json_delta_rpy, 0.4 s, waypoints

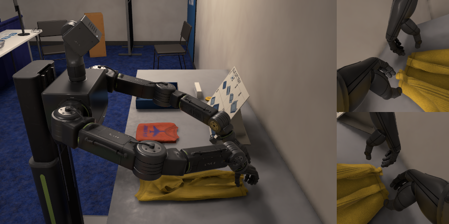R 690 -157 53, 0 0 -100, 82 57 0, 34, tips 13 18 104, 18 63 105, 3 65 105, -10 65 102, -23 67 92. L 685 -57 54, -1 0 -100, -88 48 1, 34, tips 13 -18 104, 18 -64 105, 4 -65 105, -10 -65 102, -23 -67 91. Base. Camera 427 -1033 808, -2 89 -46, 100 3 1

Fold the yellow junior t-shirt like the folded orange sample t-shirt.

{"right": {"position": {"x": 4.1, "y": -0.1, "z": -34.7}, "rotation": {"roll": -0.3, "pitch": -0.4, "yaw": 0.5}, "grip": 0.46, "thumb": {"thumb_x": 0.0, "thumb_y": -2.6, "thumb_z": 0.0}, "middle": {"middle_x": 0.0, "middle_y": -0.6, "middle_z": 0.0}, "ring": {"ring_x": 0.0, "ring_y": -0.6, "ring_z": 0.0}, "little": {"little_x": 0.0, "little_y": -0.8, "little_z": 0.0}}, "left": {"position": {"x": 5.7, "y": -2.1, "z": -35.4}, "rotation": {"roll": 0.3, "pitch": -0.4, "yaw": -0.4}, "grip": 0.46, "thumb": {"thumb_x": -0.1, "thumb_y": 3.6, "thumb_z": 0.3}, "index": {"index_x": 0.0, "index_y": 0.1, "index_z": 0.0}, "middle": {"middle_x": 0.0, "middle_y": 1.5, "middle_z": 0.0}, "ring": {"ring_x": 0.0, "ring_y": 0.2, "ring_z": 0.0}, "little": {"little_x": 0.0, "little_y": 0.2, "little_z": 0.0}}}
